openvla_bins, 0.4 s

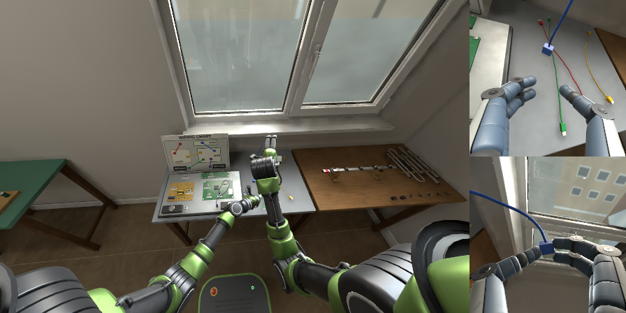R 177 -70 720, 27 -71 65, -25 -70 -67, 13, tips 0 -16 129, 12 15 130, -12 14 130. L 117 215 925, 25 -13 96, 96 -10 -26, 36, tips 0 27 145, 12 -26 147, -12 -26 147. Base. Camera 1668, 0 -67 -74

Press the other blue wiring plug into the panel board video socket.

128 128 128 128 128 128 0 128 128 128 128 128 128 128 128 128 131 117 135 102 121 132 73 128 128 128 128 128 128 128 128 128 128 128 128
